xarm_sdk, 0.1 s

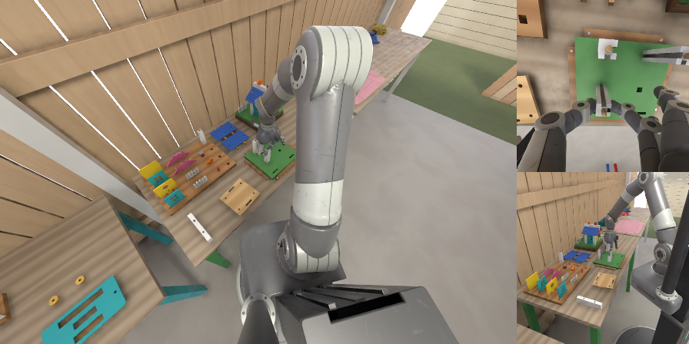R 565 -20 116, 3 -6 -100, 57 -82 6, 16, tips 0 -21 175, 30 95 176, 0 18 176, -30 95 176. Base. Camera 8 143 813, 53 -11 -84, -20 -98 0
arm.set_servo_cartesian([565.2, -20.1, 116.3, 176.3, 0.2, 34.8])
arm.set_gripper_position(91)
arm.move_thumb(0.0, -21.2, 174.7)
arm.move_index(30.3, 94.9, 176.4)
arm.move_middle(0.0, 18.5, 176.4)
arm.move_ring(-30.3, 95.1, 176.3)
base.move(0.0, 0.0, 0.0)

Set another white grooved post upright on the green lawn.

arm.set_servo_cartesian([565.4, -20.1, 112.8, 176.3, 0.2, 34.7])
arm.set_gripper_position(7)
arm.move_thumb(0.0, 5.6, 162.3)
arm.move_index(30.3, 94.7, 176.5)
arm.move_middle(0.0, -19.6, 156.3)
arm.move_ring(-30.3, 95.3, 175.7)
